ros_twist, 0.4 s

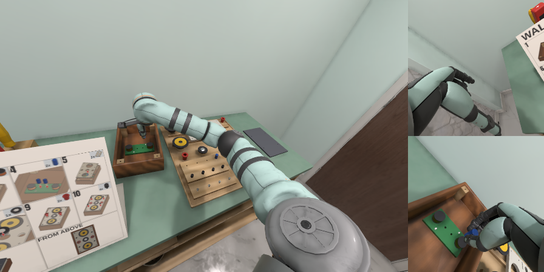R 666 -237 117, -1 0 -100, 96 -26 -1, 6, tips 15 29 104, 20 48 105, 5 48 105. L 480 453 317, 13 3 -99, -97 -20 -14, 61, tips 13 11 103, 13 -89 104, 5 -37 63. Base. Head -43 29. Camera 184 -61 527, 51 -60 -62, -66 -73 16

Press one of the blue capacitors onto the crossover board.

right_twist: {linear: {x: 0.073, y: 0.057, z: -0.108}, angular: {x: 0.01, y: 0.02, z: 0.00}}
right_gripper: {position: 0.000}
right_thumb: {thumb_x: 0.000, thumb_y: 0.000, thumb_z: 0.000}
right_index: {index_x: 0.000, index_y: 0.000, index_z: 0.000}
right_middle: {middle_x: 0.000, middle_y: 0.000, middle_z: 0.000}
left_twist: {linear: {x: 0.000, y: 0.001, z: -0.001}, angular: {x: 0.00, y: 0.00, z: 0.00}}
left_gripper: {position: 0.061}
left_thumb: {thumb_x: 0.000, thumb_y: 0.000, thumb_z: 0.000}
left_index: {index_x: 0.000, index_y: 0.000, index_z: 0.000}
left_middle: {middle_x: 0.000, middle_y: 0.000, middle_z: 0.000}
cmd_vel: {linear: {x: 0.000, y: 0.000}, angular: {z: 0.000}}
head: {pan: 0.00, tilt: 0.00}
